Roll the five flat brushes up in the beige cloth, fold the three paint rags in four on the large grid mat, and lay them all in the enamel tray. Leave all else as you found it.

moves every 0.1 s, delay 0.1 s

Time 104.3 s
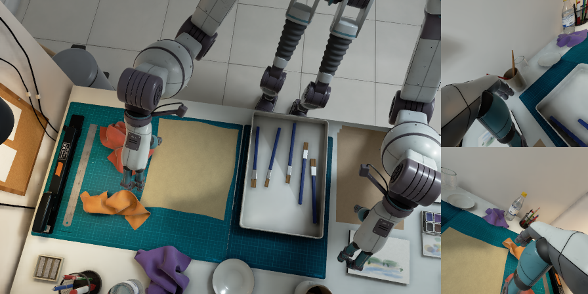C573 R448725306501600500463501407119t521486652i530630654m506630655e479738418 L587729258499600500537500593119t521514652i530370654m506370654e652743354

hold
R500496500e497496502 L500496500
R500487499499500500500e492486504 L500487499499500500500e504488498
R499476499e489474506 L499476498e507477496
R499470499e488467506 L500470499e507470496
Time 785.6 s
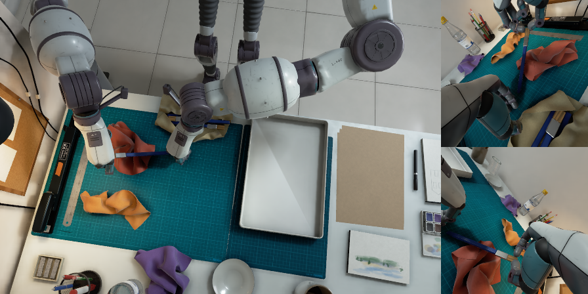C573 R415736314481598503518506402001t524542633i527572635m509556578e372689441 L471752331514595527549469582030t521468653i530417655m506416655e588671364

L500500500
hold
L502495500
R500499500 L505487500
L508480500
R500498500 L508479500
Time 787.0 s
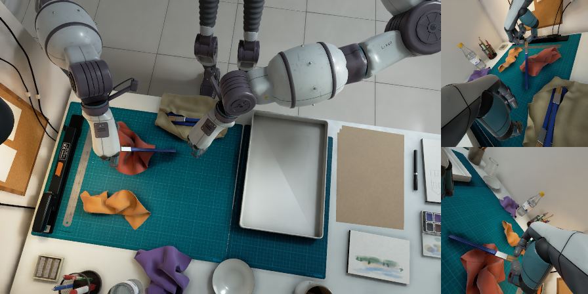C573 R420732318481598503512505401001t524542633i527572635m509556578e372690443 L487740331505599514569486571034t521469653i530415655m506415654e616663371

R514494512500504500500 L526494500494514508500t500504500i500496500m500497501
R521495516500505500500 L523495500495515507500t500500499i499500500m500501500
R525498518499506501500 L520496499496515506500t500503500i500497500m500497500
R526499519499506501500 L520497499496515506500t500499500i500501500m500500499
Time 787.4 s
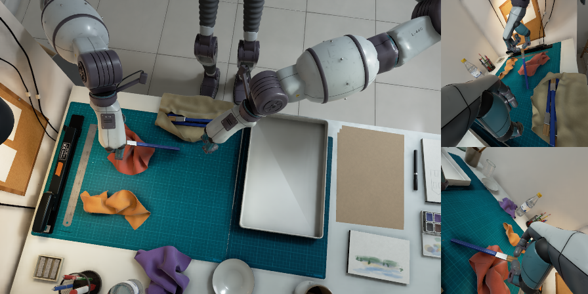C573 R426729324482598502505503400001t524542633i527572635m509556578e373693445 L499737330494600503584503554038t521471653i530413655m506413655e630657378

R526498519499506501500 L519496499496515506500t500503501i500497500m500496500
R526497519500506500500 L519496499496514506500t500501500i500499500m500500499
R526498519500506500500 L519496499496514506500t500504500i500496500m500497500
R526498519499506501500 L520496499496515506500t500504500i500496500m500496500
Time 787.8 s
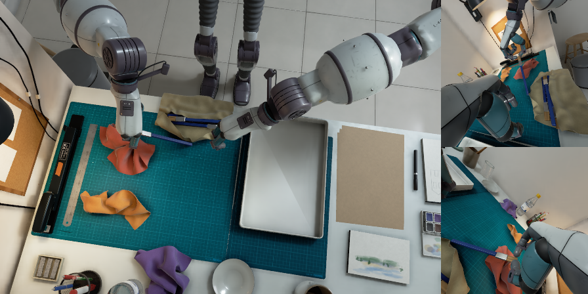C573 R436728331481598502497502400001t524542633i527572635m509556578e378698446 L505736330487599498592512537041t521473653i530411655m506411654e638650381

R520499515500504501500 L515498499497511504500e509491505
L507499498498505502500
hold
R499501499
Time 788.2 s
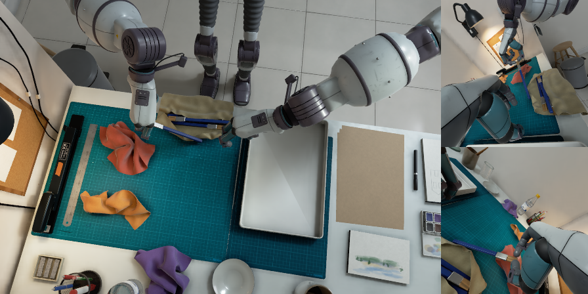C573 R445727338481598503490501400001t524542633i527572635m509556578e383702446 L512734329480598495596521520049t521477653i530407655m506407654e642646383

L499500500501500500500
hold
Rt500507497i501494497
R501499501
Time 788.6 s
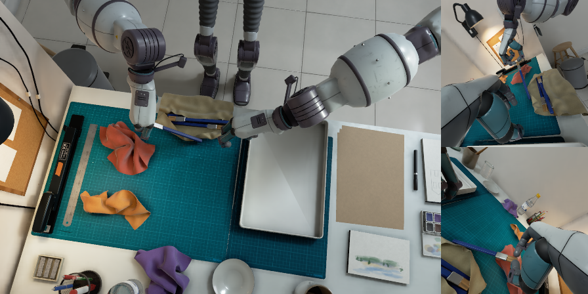C573 R444727338481598503490501400001t524542633i527572635m509556578e383702446 L512734329480598496596521520049t521477653i530407655m506407654e642646383

hold
hold
hold
hold
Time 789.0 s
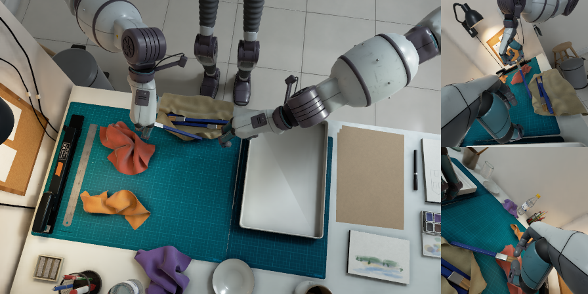C573 R445727338481598503490501400001t524542633i527572635m509556578e383702446 L512734329480598496596521520049t521477653i530407655m506407654e642646383

R500501499 L501500500
R498506498500500499500 L505499499500501501500
R497511497499500498500e497499505 L510498497
R496514496499500498500 L512498496500501502500
R496513496499500497500 L512498496499502502500
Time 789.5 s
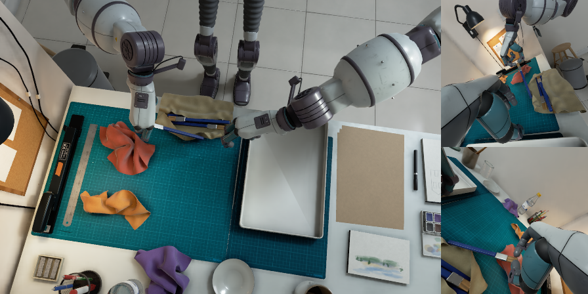C573 R444730337483598503490501400001t524542633i527572635m509556578e382702447 L514734328479598496596522519049t521477653i530407655m506407654e643646384

R496514496 L512499497
R497513496500500498500 L512498496500502501500
R505509496500500498500 L510498496500502501500
R515505497499500498500 L507500496
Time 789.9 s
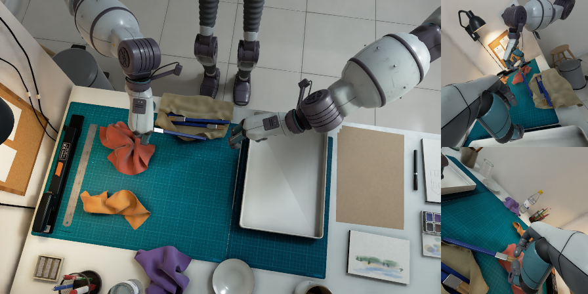C573 R443735335485599502490501400001t523543633i527572635m509556578e382702449 L518733327477597496596524516049t521477653i530407655m506407654e646647388

R521501497499501498500 L506500495500501501500
R521500497499501498500 L506499495500502501500
R520501497 L506499496500502501500
R520501497500500499500 L505499497
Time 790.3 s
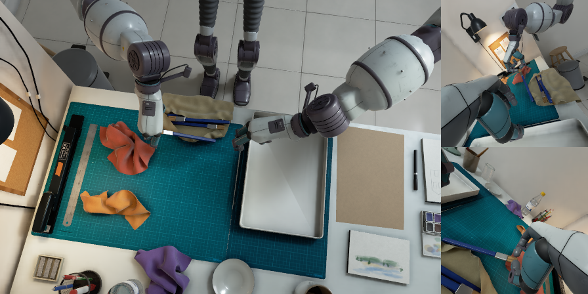C573 R450736334489599502489500401001t523543633i527572635m509556578e387706447 L521733325475597496596525514049t521477653i530407655m506407654e647649389

R521501497500500498500 L506499497500501501500
R521500496e512505491 L506499496500502501500
R520501497499500499500e512504491 L506500496
R520501497499501498500e512505492 L505499496500502501500
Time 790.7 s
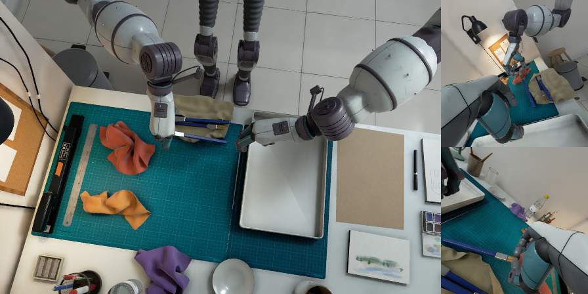C573 R460737333491600501489500401001t523543633i527572635m509556578e393708444 L524732324474596497596527511049t521477653i530407655m506407654e647650391

R520502497e514506493 L505499496
R520500497 L505500496500501501500
R516493499500500499500 L504499497500501500500
R514489501
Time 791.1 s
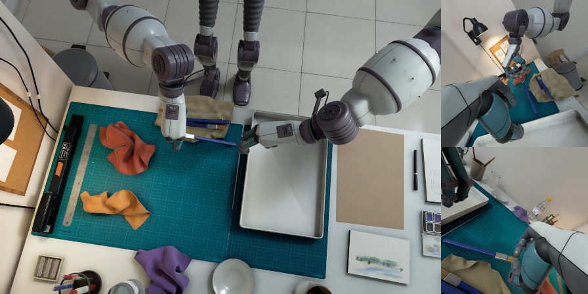C573 R468737331492600501488500401001t523543633i527572635m509556578e398710440 L526732322472596497596528509049t521477653i530407655m506407654e648651391

R511486502
R510485502
R510485502
R510486503
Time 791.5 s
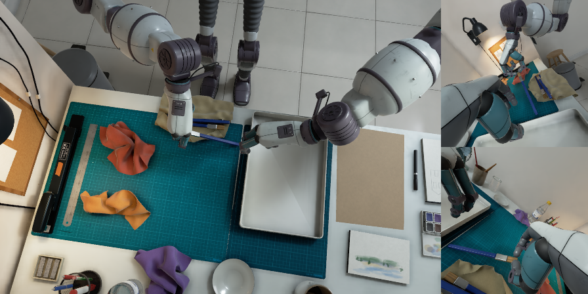C573 R472731332493600501488500401001t523543633i527572635m509556578e401711438 L526732322473596497596527509049t521477653i530407655m506407654e648651391

R508491508
R505497514
R503500518
R502500518
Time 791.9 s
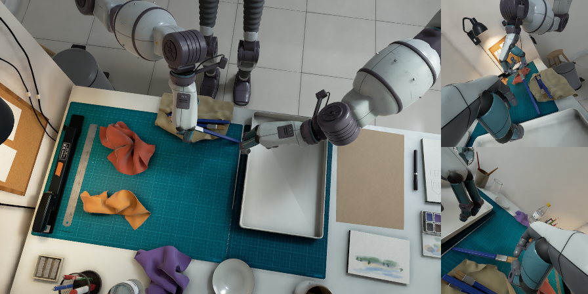C573 R475728335493600501489500401001t523543633i527572635m509556578e403712437 L526732322473596497596527509049t521477653i530407655m506407654e648651391

R502500517
R503501517e495501509
R503500517
R502499516
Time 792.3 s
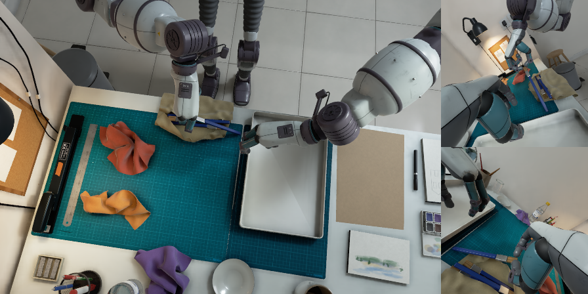C573 R476728343493600501488500401001t523543633i527572635m509556578e402713441 L526732322473596497596527509049t521477653i530407655m506407654e648651391

R501501511
hold
hold
hold
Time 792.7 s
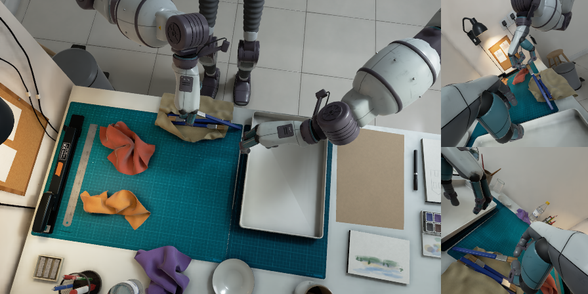C573 R477728347493600501488500401001t523543633i527572635m509556578e401713444 L526732322473596497596527509049t521477653i530407655m506407654e648651391

hold
hold
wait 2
R494506499
R488513499
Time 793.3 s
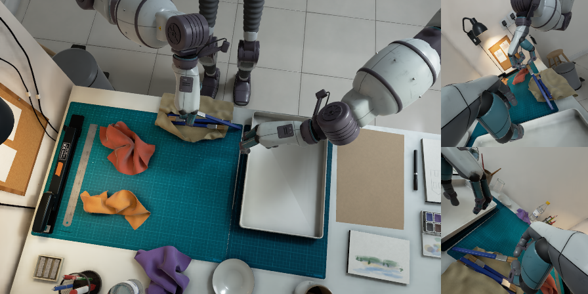C573 R477728347493600501488500401001t523543633i527572635m509556578e401713444 L526732322473596497596527509049t521477653i530407655m506407654e648651391

R485517500t502507497
R485516500
R485516500
R486516500
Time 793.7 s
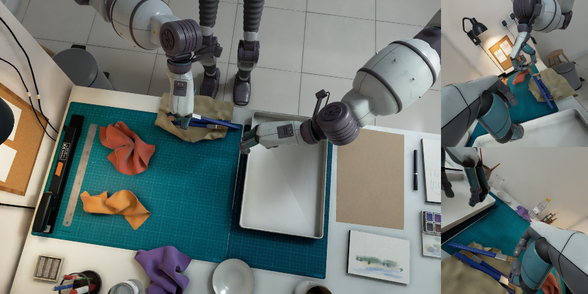C573 R472733347493600501489500401001t524543633i527572635m509556578e397713448 L526732322473596497596527509049t521477653i530407655m506407654e648651391

R488516500
R489517501499500499500e489497512
R489518502499500498500
R489517502
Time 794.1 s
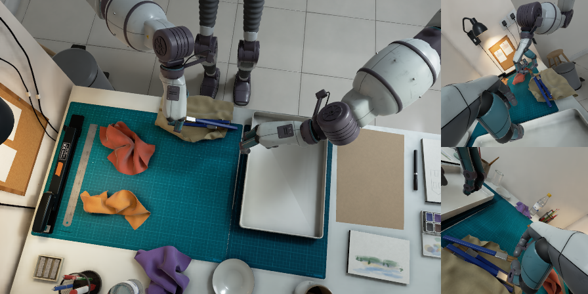C573 R467740347493600501489500401001t524543633i527572635m509556578e393712453 L526732322473596497596527509049t521477653i530407655m506407654e648651391

R489517501500500498500
R490517501500500498500
R493514501
R495511501499500499500
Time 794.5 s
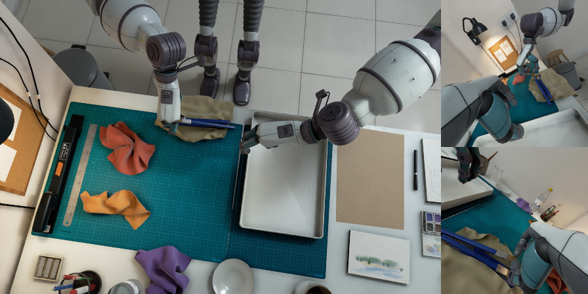C573 R462748347496600501489500401001t524543633i527572635m509556578e390711458 L526732322473596497596527509049t521477653i530407655m506407654e648651391

R496509501499500499500
R497509501500500498500
R497509500
R497510501500500499500
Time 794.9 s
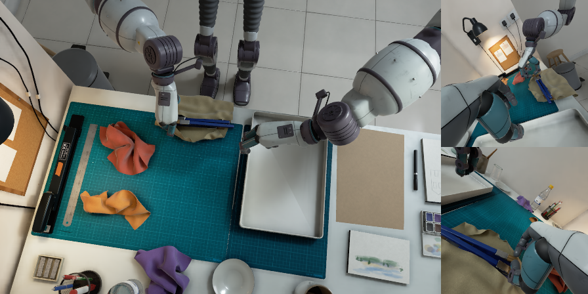C573 R460752348498600500489500401001t524543633i527572635m509556578e389711461 L526732322473596497596527509049t521477653i530407655m506407654e648651391

R497510501499500499500
R497509501
R498506501500500499500
hold
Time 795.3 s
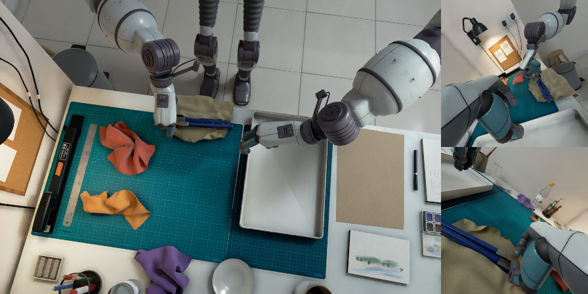C573 R459756348499600500489500401001t524543633i527572635m509556578e388711464 L526732322473596497596527509049t521477653i530407655m506407654e648651391

hold
hold
hold
hold
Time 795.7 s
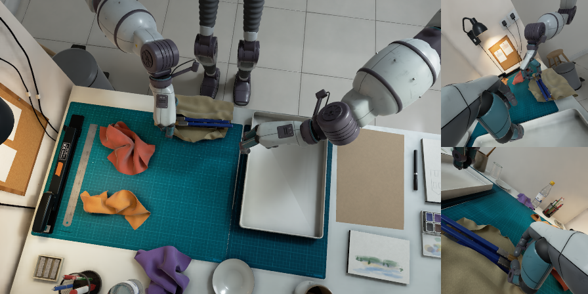C573 R459756348500600500489500401001t525543633i527572635m509556578e388711464 L526732322473596497596527509049t521477653i530407655m506407654e648651391

Rt500506497i501495498
Rt500506498
Rt500503499i500497499m500499504
Rt500500499i500501500m500500507
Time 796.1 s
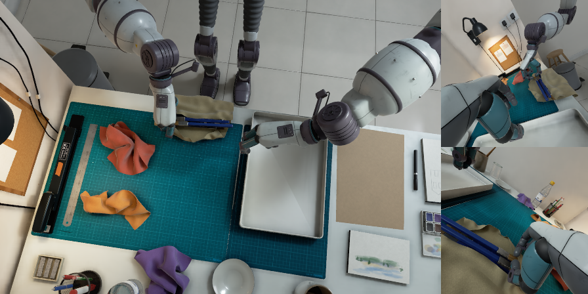C573 R459756348500600500489500401001t524543633i527573635m509556578e388711464 L526732322473596497596527509049t521477653i530407655m506407654e648651391

Rt500498500i500503500m500499512
Rt500497500i500504500m500500508
Rm500500507
Rt500497501m500500504
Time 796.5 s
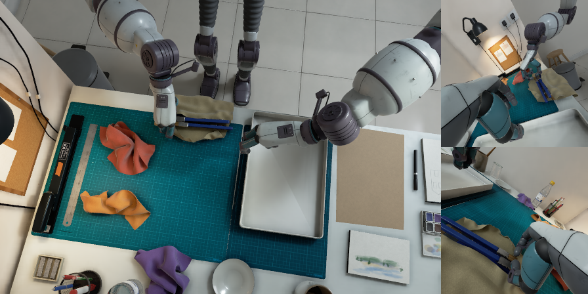C573 R459757348500600500489500401002t524542633i527574635m509555588e388711464 L526732322473596497596527509049t521477653i530407655m506407654e648651391

Rt500494501i499503500
Ri499503500
Rt500495501
R500499500t500496500
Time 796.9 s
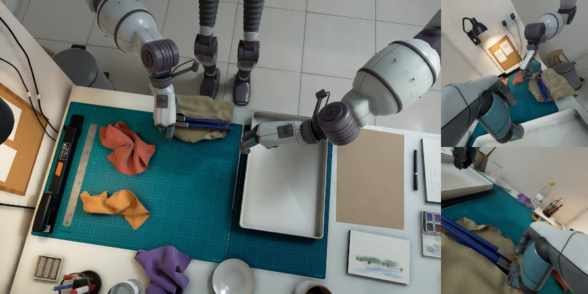C573 R459757348500600500489500401009t524537633i526579635m509555593e388711464 L526732322473596497596527509049t521477653i530407655m506407654e648651391

R499495500t500496500i500501500
R499490500i500502500
R499488500t500501500e495495496
R498488500500499500500t500501500i500503500
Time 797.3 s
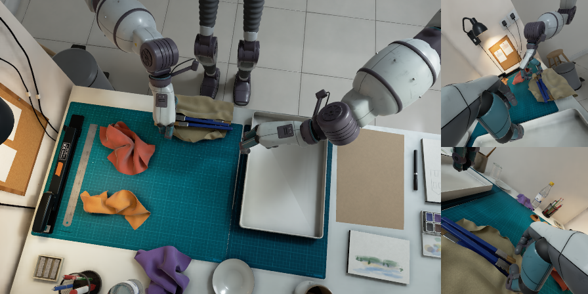C573 R459754348500600500489500401014t524533633i526580635m509555593e388710464 L526732322473596497596527509049t521477653i530407655m506407654e648651391

R493487499499494500500t500501500
R488486499498489499500t500498500i499502500
R485484498498487498500t500497500i499502500
R485484498498486498500t500498500
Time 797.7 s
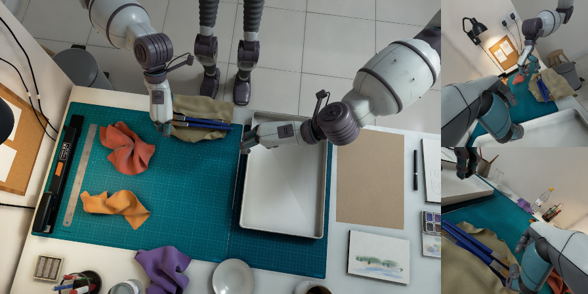C573 R457750348500600499494499400014t524534633i526583636m509555593e382706463 L526732322473596497596527509049t521477653i530407655m506407654e648651391

R486484498498486498500t500497500i500503500
R486485498498486498500t500498500
R485485498498486498500t500496500i500504499
R486486498498487498500
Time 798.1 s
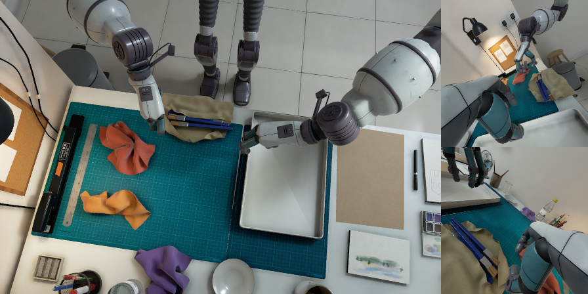C573 R451743347503600496516495401019t524530633i525586636m509555593e371696464 L526732322473596497596527509049t521477653i530407655m506407654e648651391

R491491499499492498500t500498500
hold
hold
hold
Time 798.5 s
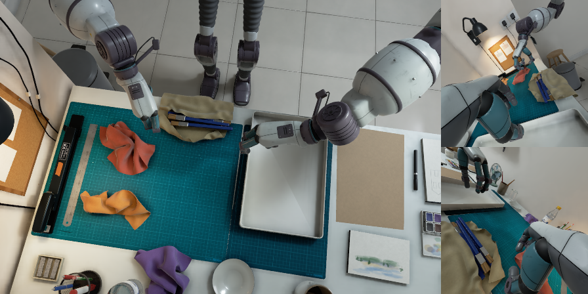C573 R447739346505600494528493404023t524528633i525589635m509555593e364689464 L526732322473596497596527509049t521477653i530407655m506407654e648651391

Ri500500501
Rt501497506i499505508m500500506
R500500500t500485516i500518517m498507528
Rt500474520i502532518m497536553
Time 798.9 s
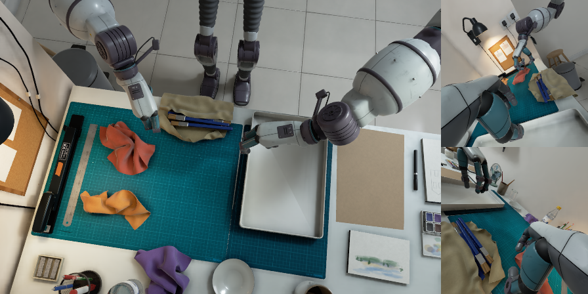C573 R447739346505600495528493404027t524526637i524593640m508554597e364689464 L526732322473596497596527509049t521477653i530407655m506407654e648651391

Rt501469513i504532509m499564551
Rt499474503i502513502m500561531
Rt497486498i503506499m499536507
Rt497492498i502504499m499519500
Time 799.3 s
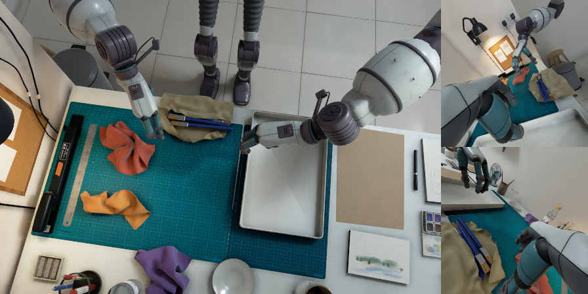C573 R447739346505600495528493404109t524491653i528626654m507616655e364689464 L526732322473596497596527509049t521477653i530407655m506407654e648651391

Rm499511500
hold
hold
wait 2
R495499502499499500500t500501500i500496501m500499500 L485503505500501498500e493497490
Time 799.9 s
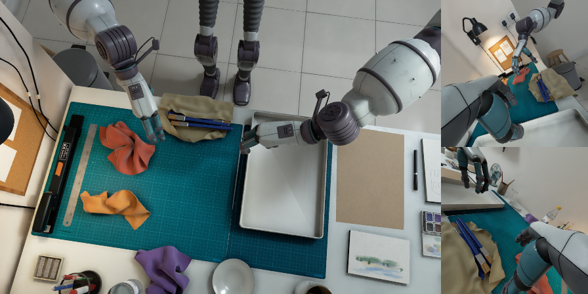C573 R447739346505600495528493404119t522486652i530630653m506630654e364689464 L526732322473596497596527509049t521477653i530407655m506407654e648651391

R491498504499498499500t500504501i500494501m500495500 L471506510500503496500t500501500e484497481
R488497505499498499500t500507501i500493501 L462507512500504495500i500499500e479498477
R487497505499498499500t500508501i500494500m500494500 L464507512500504495500e478499478
R488498505499498499500t500507501i500494500m500495500 L464508513500504495500e477499478
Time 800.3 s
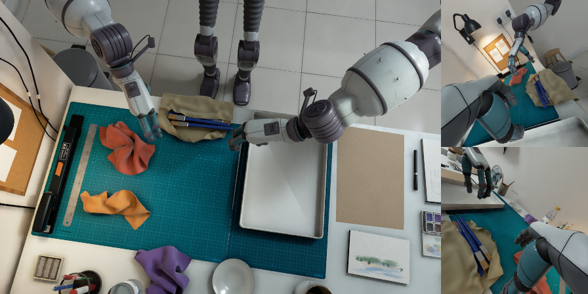C573 R444738347506600493530492405114t522490653i530624654m506626654e362686466 L517734325477597498597523506050t521477653i530407655m506407654e642650385

R488497505499498498500t499506500i500494500m500494500 L465507513500503495500t500501500m500499500e475499477
R489496505t499505500i500494500m500495500 L464506512500503496500e474499477
R488497505499499499500t500505500i500494500m500494500 L465507513500504496500
R490498504500498499500t500505500i500494500m500495500 L467508510500504495500
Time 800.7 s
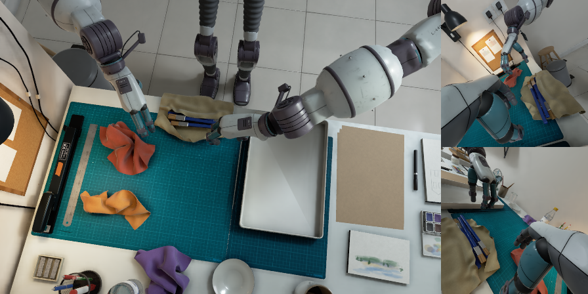C573 R440737349508599492532490406100t521498653i530617654m506620654e357680470 L504737330483599499599517502051t521478653i530406655m506406654e632650376

R491498504t500506500i500494500m500494500 L471509508500504495500
R493499504500499500500i500494500m500495500 L473510506500503495500
R493499504500499500500t500505500i500494500m500494500 L474510506500503495500e471500483
R494499504500499500500t500505500i500494500m500492500 L473510506499504495500e470500484
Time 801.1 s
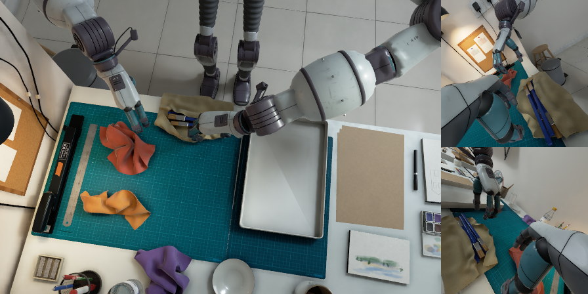C573 R436736351508599492534490407085t521505653i529608654m506612654e354676472 L490741334491600501599509496052t521478653i530406655m506406654e621651368

R493498504500499500500t500506500i500494500m500494500 L473510506499504496500e470501485
R493499505500499500500t500508500i500495500m500493500 L473511507500504495500
R493498504500499500500t500509500i500495500m500495500 L475510506500503496500
R496498502t500504500i500495500m500495500 L484509504499502497500
